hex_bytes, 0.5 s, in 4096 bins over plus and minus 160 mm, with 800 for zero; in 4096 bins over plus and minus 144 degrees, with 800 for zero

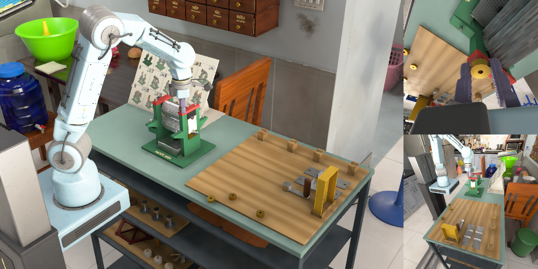R -86 741 1402, 0 100 0, -19 0 98, 25. Base. Camera 955, -1 52 86, 100 3 0

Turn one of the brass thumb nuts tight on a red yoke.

87F844801801800B03FFF800800800
